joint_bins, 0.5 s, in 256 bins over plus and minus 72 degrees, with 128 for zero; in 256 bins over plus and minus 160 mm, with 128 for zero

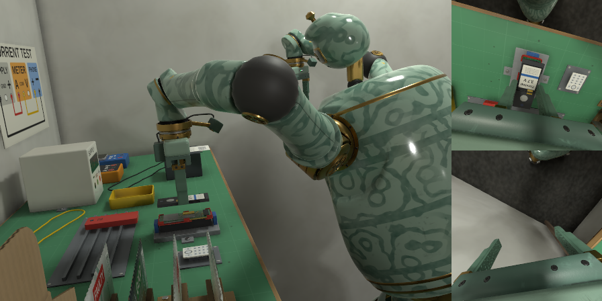R joints 147 51 -105 74 -126 141 149, 579 -384 167, 0 0 -100, 0 100 0, 110. L joints 57 124 -25 129 153 -104 100, 346 436 78, 0 1 -100, -75 66 0, 39. Torso joints 130. Base. Camera -296 995 338, 66 -72 -20, -75 -66 -10

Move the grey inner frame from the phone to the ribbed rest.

128 128 128 128 128 128 128 255 130 121 119 106 123 119 115 66 128 128 128 128
